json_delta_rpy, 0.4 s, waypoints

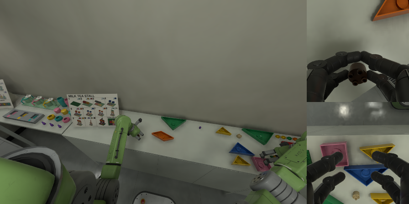R 416 -599 176, 1 0 -100, -1 100 0, 43, tips 19 -30 147, 18 29 146, -18 29 146, -18 -29 146. L 486 198 93, 27 -19 -94, -58 -81 0, 0, tips 18 8 141, 18 -2 139, -18 -20 146, -18 20 146. Base. Camera 113 13 820, 71 13 -70, 18 -98 0

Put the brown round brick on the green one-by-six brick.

{"right": {"position": {"x": -0.1, "y": 0.1, "z": 0.1}, "rotation": {"roll": 0.9, "pitch": 0.1, "yaw": 0.0}, "thumb": {"thumb_x": 0.0, "thumb_y": -1.3, "thumb_z": 0.0}, "index": {"index_x": 0.0, "index_y": 0.5, "index_z": 0.1}, "middle": {"middle_x": 0.0, "middle_y": 0.1, "middle_z": -0.1}, "ring": {"ring_x": 0.0, "ring_y": -0.1, "ring_z": -0.1}}, "left": {"position": {"x": 0.8, "y": -0.1, "z": -0.4}, "thumb": {"thumb_x": 0.1, "thumb_y": -11.8, "thumb_z": -6.9}, "index": {"index_x": 0.0, "index_y": 15.5, "index_z": -10.0}, "middle": {"middle_x": 0.0, "middle_y": 36.2, "middle_z": -19.4}, "ring": {"ring_x": 0.0, "ring_y": -36.1, "ring_z": -19.3}}, "base": {"forward": 1.5, "left": -16.8, "turn_left": 0.0}}
